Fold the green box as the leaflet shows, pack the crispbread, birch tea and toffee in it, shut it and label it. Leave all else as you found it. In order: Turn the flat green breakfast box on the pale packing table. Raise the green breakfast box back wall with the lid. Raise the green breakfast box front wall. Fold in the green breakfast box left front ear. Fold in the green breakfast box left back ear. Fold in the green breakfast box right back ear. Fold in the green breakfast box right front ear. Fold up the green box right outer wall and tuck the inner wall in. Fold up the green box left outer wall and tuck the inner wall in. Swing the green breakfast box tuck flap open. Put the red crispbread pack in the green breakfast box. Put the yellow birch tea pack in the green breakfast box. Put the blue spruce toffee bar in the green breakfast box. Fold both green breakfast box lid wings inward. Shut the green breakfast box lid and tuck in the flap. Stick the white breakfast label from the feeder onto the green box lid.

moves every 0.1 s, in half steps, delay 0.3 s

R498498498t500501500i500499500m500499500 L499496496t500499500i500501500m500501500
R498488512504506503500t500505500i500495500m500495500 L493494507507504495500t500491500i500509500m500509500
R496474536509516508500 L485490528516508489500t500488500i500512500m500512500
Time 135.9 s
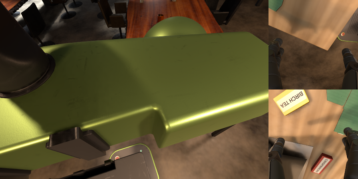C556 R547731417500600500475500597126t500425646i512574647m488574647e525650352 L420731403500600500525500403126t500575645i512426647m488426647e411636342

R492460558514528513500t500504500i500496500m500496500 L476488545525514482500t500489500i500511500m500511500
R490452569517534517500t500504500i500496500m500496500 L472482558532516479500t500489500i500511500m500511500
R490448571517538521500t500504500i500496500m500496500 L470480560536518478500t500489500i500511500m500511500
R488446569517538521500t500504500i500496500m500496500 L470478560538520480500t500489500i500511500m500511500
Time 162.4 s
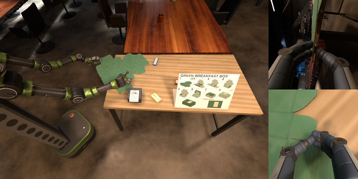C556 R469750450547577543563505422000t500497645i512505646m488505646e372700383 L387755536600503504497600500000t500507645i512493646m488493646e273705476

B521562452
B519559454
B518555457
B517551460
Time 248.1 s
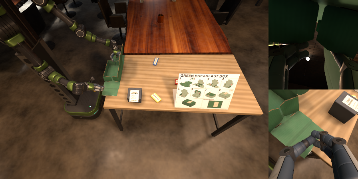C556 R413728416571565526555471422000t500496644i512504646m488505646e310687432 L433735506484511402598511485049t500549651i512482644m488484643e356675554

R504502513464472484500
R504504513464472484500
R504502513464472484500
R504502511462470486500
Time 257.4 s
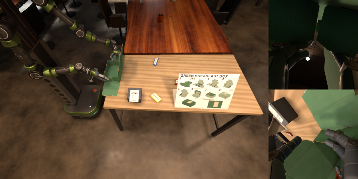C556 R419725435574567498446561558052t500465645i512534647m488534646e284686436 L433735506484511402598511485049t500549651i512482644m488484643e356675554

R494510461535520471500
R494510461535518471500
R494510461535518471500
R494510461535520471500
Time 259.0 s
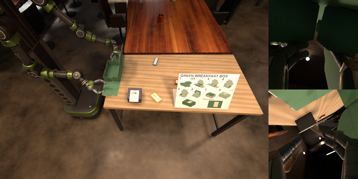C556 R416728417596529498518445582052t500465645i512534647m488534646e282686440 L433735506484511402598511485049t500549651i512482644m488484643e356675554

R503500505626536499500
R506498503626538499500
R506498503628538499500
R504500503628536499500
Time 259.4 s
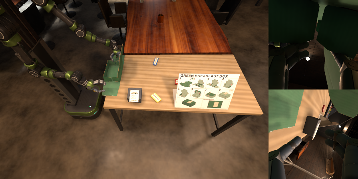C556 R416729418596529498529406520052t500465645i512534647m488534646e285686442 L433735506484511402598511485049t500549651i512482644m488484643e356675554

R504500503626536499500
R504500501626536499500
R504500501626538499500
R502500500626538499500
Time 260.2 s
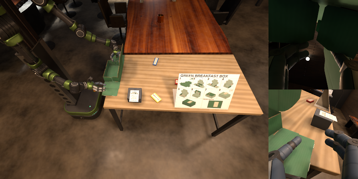C556 R416728418595530499506478403052t500465645i512534647m488534646e291687443 L433735506484511402598511485049t500549651i512482644m488484643e356675554

R449558502
R428582504514504500500
R420592503
R422600503
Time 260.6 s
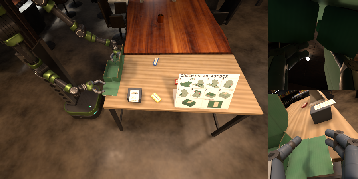C556 R414731418596529499491529405052t500465645i512534647m488534646e292687443 L433735506484511402598511485049t500549651i512482644m488484643e356675554

R433606503
R455610501
R476604500
R492572499
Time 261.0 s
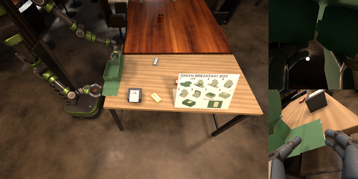C556 R400746418596529500490532406052t500465645i512534647m488534646e290687446 L433735506484511402598511485049t500549651i512482643m488484643e356675554

R498538500
hold
hold
hold
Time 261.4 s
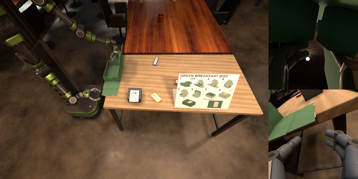C556 R396762418596529500490532406052t500465645i512534647m488534646e297688440 L433735506484511402598511485049t500549651i512482643m488484643e356675554

R529502497
R554500493
R562488492494498501500
R553476497488492502500
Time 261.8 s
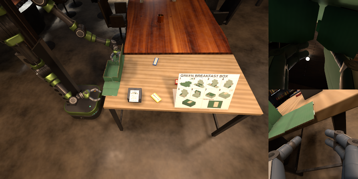C556 R396762418596530500490532406052t500465645i512534647m488534646e298688439 L433735506484511402598511485049t500549651i512482643m488484643e356675554

R536464504479486505500
R525458508470480507500
R516456511464476508500
R514454511460474510500
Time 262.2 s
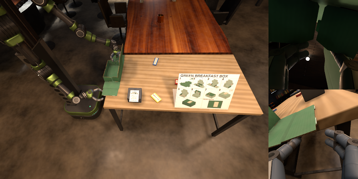C556 R405759417595530501493526404052t500465645i512534647m488534646e301688437 L433735506484511402598511485049t500549651i512482643m488484643e356675554

R516454511460474510500
R516454513460474510500t500499501
R517456517458476507500
R516458523456480507500
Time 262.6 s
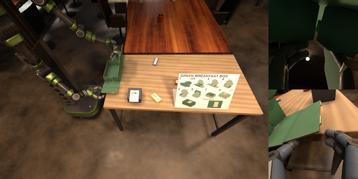C556 R407752419593535507505507400051t500466645i512534647m488534646e298688439 L433735506484511402598511485049t500549651i512482643m488484643e356675554

R517460529454484507500
R516462535454488507500t500498500
R516462537455488505500
R514464539455490505500
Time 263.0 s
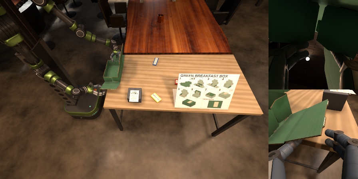C556 R409744422590542509519480404051t500466646i512534647m488534646e294687442 L433735506484511402598511486049t500549651i512482643m488484643e356675554

R512466538453490502500
R512468538453492500500
R510476540454494496500
R508484540455498490500
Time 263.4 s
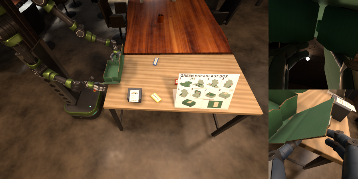C556 R411738428588546504526459413052t500465646i512534647m488534646e290687442 L433735506484511402598511485049t500549651i512482643m488484643e356675554

R507490542454500486500t500498500
R505492541454502482500
R505492541454502482500t500498500
R504492539456500483500
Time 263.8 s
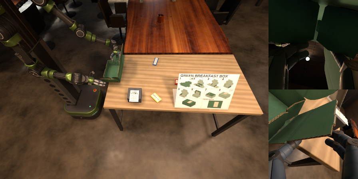C556 R412734434590544494527436428052t500465646i512534647m488534646e285686441 L433735506484511402598511485049t500549651i512482643m488484643e356675554

R506494539456500483500
R506496537456498483500
R506504536456492483500
R505510531456488485500
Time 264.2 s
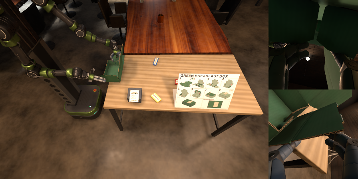C556 R413732441594530483518415450053t500464645i512534647m488534646e280685437 L433735506484511402598511485049t500549651i512482643m488484643e356675554

R506516527456484486500
R506520527457484489500t500500501
R506520525457482489500
R506518523457482491500
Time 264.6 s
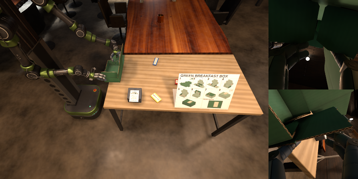C556 R414732446597516482511404475053t500464645i512534647m488534646e280685434 L433735506484511402598511485049t500549651i512482643m488484643e356675554

R507512519458478497500t500499499
R508508513459476503500
R506506511460474508500
R507504509460474510500
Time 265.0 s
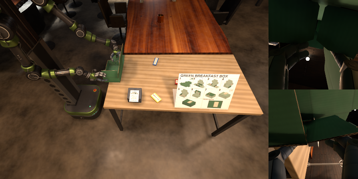C556 R414735450599507489507400498053t500465646i512535647m488534646e282686433 L433735506484511402598511485049t500549651i512482643m488484643e356675554

R507502509460474511500
R509502510460474511500t500501500i500497499
R509502510461474514500
R509504510463474516500
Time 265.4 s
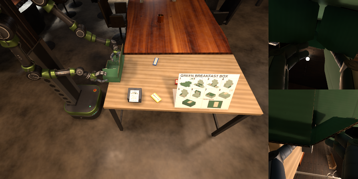C556 R415735452599511504509404525054t500464645i512535647m488534646e282686434 L433735506484511402598511485049t500549651i512482643m488484643e356675554

R509504510462474520500i500498500
R509506508462474522500
R511506508462476522500
R511508508462476522500
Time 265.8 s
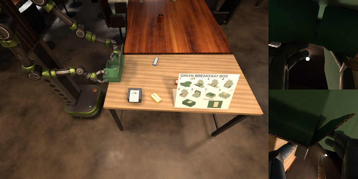C556 R416735453597519514511411544052t500465645i512534646m488534646e283686434 L433735506484511402598511485049t500549651i512482643m488484643e356675554

R513510506463478524500
R513514506463478526500
R513516506465480529500
R513518506464480531500i500498501
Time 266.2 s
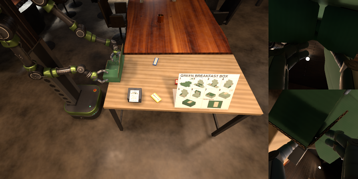C556 R417736455591536522513426566052t500465645i512534646m488534646e287687435 L433734506484511402598511485049t500549651i512482643m488484643e356675554

R512520504470480535500
R510522504473480538500
R508522503477480539500
R506522503480480537500i500496500
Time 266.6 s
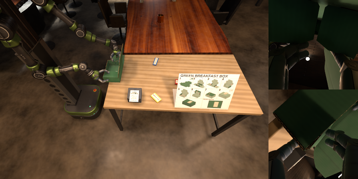C556 R418738456582552524514441579053t500465645i512535647m488534646e292687436 L433734506484511402598511485049t500550651i512482643m488484643e356675554

R504516503485486528500
hold
Ri500495499
hold
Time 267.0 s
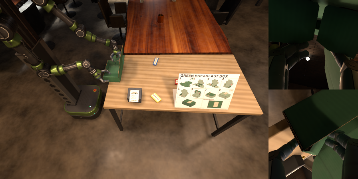C556 R419741457567570524515455588053t500465645i512535647m488534646e300688438 L433734507484511402598511485050t500550651i512482644m488484643e356675554

hold
hold
R502510498491498505500i500499500m500495500 Lt500494500i500505498m500503499
R504516499482496509500 Lt500493501i500506499m500504499
R507522497475494516500 Lt500493500
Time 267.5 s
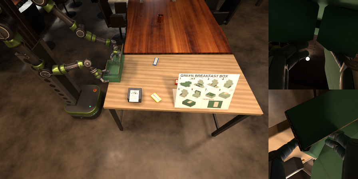C556 R419742457564573524515458589052t500465645i512535647m488534646e303687439 L433734507484511402598511485050t500550651i512482644m488484643e356675554

R507524497470494519500i500499500m500495500 Lt500494500i500506499
R507524495470494519500i500499500m500495500 Lt500495500
R507522495473494518500t500509499i500493499m500494499 Lt500495500
R507522493475492518500t500518496i500486498m500488497
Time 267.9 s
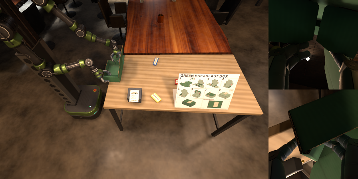C556 R420744457558579516515470594051t500465645i512536647m488529646e308687440 L433735507484511402598512485042t500545651i512483644m488487642e357675554

R507522493477492516500t500524493i500481496m500482495
R506520491479492515500 Lt500496499
R505516495482496509500t500519494i500486497m500484496
R505510497487498508500t500517495i500490498m500486497
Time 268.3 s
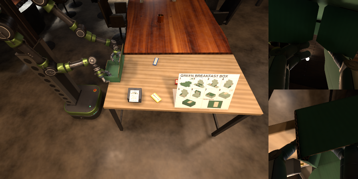C556 R421747455550586506513486598029t500477643i512524645m488521644e314686443 L433735506484511402598512485040t500543651i512484643m488488642e357675554

R504506499491500505500t500515496i500491498 Lt500496499
R504504499493500505500t500514495i500493498m500490497
R504504501495500503500t500514495i500494498m500491497 Lt500496499
R504502501t500514495i500494499m500490497 Lt500496499
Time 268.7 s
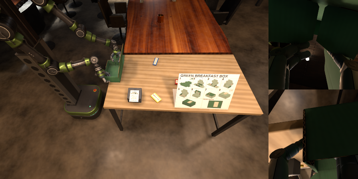C556 R421749453546589498511496599006t500487641i512510642m488509643e317686444 L433735506484511402598512485038t500541650i512484643m488488642e357675554

R504500501 Lt500495498
R504500501500500502500t500514495i500493498m500489497 Lt500490495i500499500m500496501
Ri500492497m500488496 Lt500498497i500495502m500491503
Rt500515494i500491496m500487495 Lt500505499i500493502m500489503
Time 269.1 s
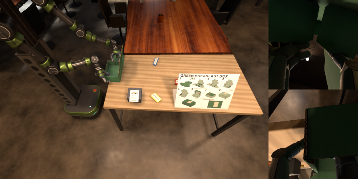C556 R421748453545589496511499599004t500488641i512509643m488509644e317686444 L433735506484511402598512485035t500538648i512484643m488488642e357675554

R504502501i500490496 Lt500511500i500492502m500490502
Rm500486495 Lt500512500i500492501m500493501
Lt500512500i500491501m500495501
Ri500489495 Lt500512500i500492501m500496501
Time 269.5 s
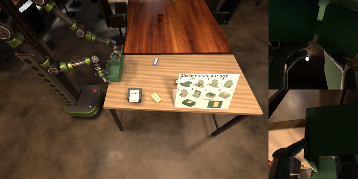C556 R421748453545589496511499599004t500488642i512509643m488509644e318686445 L433735506484511402598513485038t500535645i512481645m488479645e357675554

hold
Lt500507500i500497501m500501500
Lt500502500i500499500m500504499
Rt500516493i500488494 L490516500m500503499
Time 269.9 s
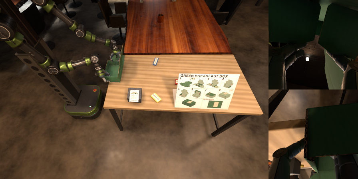C556 R421748453545589496511499599004t500488642i512509643m488509645e318686445 L432735506484511402598512485048t500539645i512476645m488472646e356676554

R504506501 L491498503t500502500i500494501m500497500
L491476507t500501500i500488501m500490501
L492456509t500499500i500487501m500489501
R498506500 L494452509i500489501
L495464507t500499500i500495500
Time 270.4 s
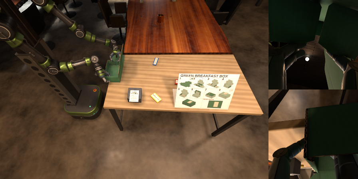C556 R421748453545589496511499599004t500488642i512509643m488509645e318686444 L432734507484512402598514485048t500539645i512475645m488473646e352678554

Li500498500
Rt500515494i500487493
L498500500500500500500
hold
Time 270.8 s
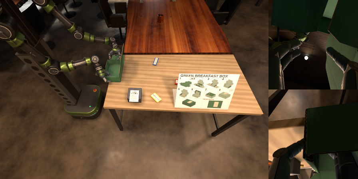C556 R422748453545589496511499599004t500488642i512509643m488509645e317686444 L432728508483511402597517485057t500538645i512463646m488464646e348680554

L497498495500502498500t500496500i500504500m500504500
L494490487504510490500t500495500i500505500m500505500
L490482474508520479500t500495500m500505500
L488474465511528471500t500495500i500505500m500505500
L484472461514532468500t500495500i500505500m500505500
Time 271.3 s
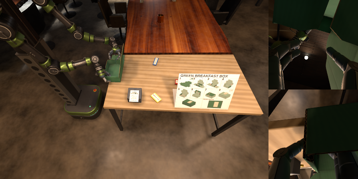C556 R422748453545589496511499599004t500488643i512509643m488509645e317686444 L431727508483510402597517485054t500536645i512464646m488465646e348680554

L482470461514532466500t500495500i500505500m500505500
L484470463512532465500t500495500i500505500m500505500
Ri500486492 L484470465510534465500t500495500i500505500m500505500
L486470465508534465500t500495500i500505500m500505500
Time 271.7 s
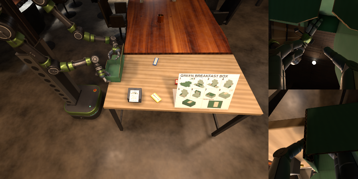C556 R422748453545589496511499599004t500488643i512509643m488509645e317686444 L429724503470520407595503470042t500530645i512470646m488471647e349679552

L486468465508534463500t500495500i500504500m500505500
L487468467506532463500t500495500i500504500m500505500
L487468467506532463500t500495500i500504500m500505500
L489468470504532464500t500495500i500504500m500505500
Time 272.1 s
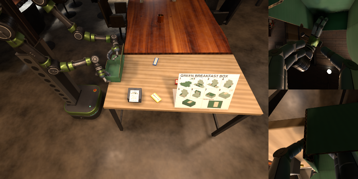C556 R422748453545589496511499599004t500488643i512509643m488509645e317686444 L427720498459532414588488454032t500525645i512475646m488476646e351678550

L491468468502532464500t500495500i500504500m500505500
L493470468502532462500t500495500i500504500m500505500
L495470469500532462500t500495500i500504500m500505500
Rt500514495i500485491m500487495 L497470469500530462500t500495500i500504500m500505500
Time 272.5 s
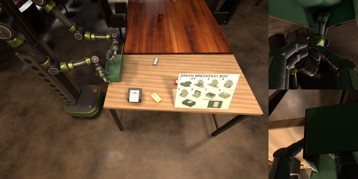C556 R422748453545589496511499599004t500488643i512509643m488509645e317686444 L425714492452546425571471436019t500518645i512480646m488483647e354677547

L497470467500530462500t500495500i500504500m500505500
L498472465498530461500t500495500i500504500m500505500
L500474464498530461500t500495500i500504500m500505500
L504476462498530461500t500495500i500504500m500505500
